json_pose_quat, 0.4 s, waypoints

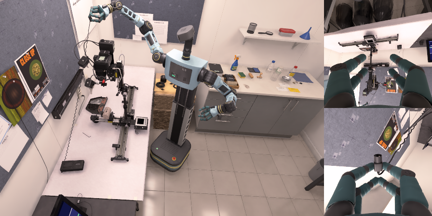R 423 -589 988, 97 -16 -17, 5 86 -51, 11, tips 18 -13 130, 19 14 131, -19 5 127, -19 -4 127. L 266 300 461, 27 -74 -62, 94 34 0, 50, tips 19 33 131, 19 -33 131, -19 -33 131, -19 33 131. Base. Camera 1325 539 1461, -64 -35 -68, -55 83 8
{"right": {"position": [0.423, -0.589, 0.988], "rotation": [0.606, -0.147, 0.749, -0.225], "gripper": 0.011, "thumb": [0.018, -0.013, 0.130], "index": [0.019, 0.014, 0.131], "middle": [-0.019, 0.005, 0.127], "ring": [-0.019, -0.004, 0.127]}, "left": {"position": [0.266, 0.300, 0.461], "rotation": [0.359, 0.517, 0.736, -0.250], "gripper": 0.050, "thumb": [0.019, 0.033, 0.131], "index": [0.019, -0.033, 0.131], "middle": [-0.019, -0.033, 0.131], "ring": [-0.019, 0.033, 0.131]}, "base": [0.000, 0.000, 0.000]}

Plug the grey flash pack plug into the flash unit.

{"right": {"position": [0.401, -0.569, 0.949], "rotation": [0.666, -0.169, 0.727, -0.004], "gripper": 0.000, "thumb": [0.018, 0.017, 0.112], "index": [0.019, -0.031, 0.093], "middle": [-0.019, -0.029, 0.098], "ring": [-0.019, 0.030, 0.097]}, "left": {"rotation": [0.359, 0.517, 0.736, -0.251], "middle": [-0.019, -0.032, 0.131]}}
